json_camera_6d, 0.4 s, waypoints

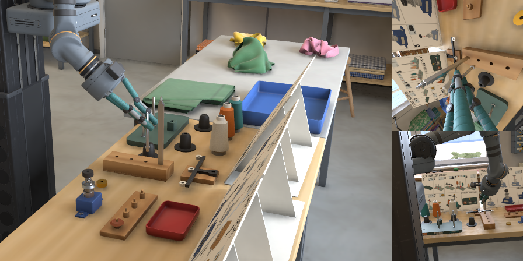R -121 -16 1500, 70 68 20, -65 73 -20, 13. Base. Camera 682, 3 -93 -37
{"arm": {"position": [-0.121, -0.016, 1.500], "rotation": [0.281, -0.005, -0.960, -0.654, 0.731, -0.195], "gripper": 0.013}, "base": [0.000, 0.000, 0.000]}

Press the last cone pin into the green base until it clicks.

{"arm": {"position": [-0.092, -0.089, 1.623], "rotation": [0.589, -0.047, -0.807, -0.446, 0.814, -0.373], "gripper": 0.000}, "base": [0.000, 0.000, 0.000]}
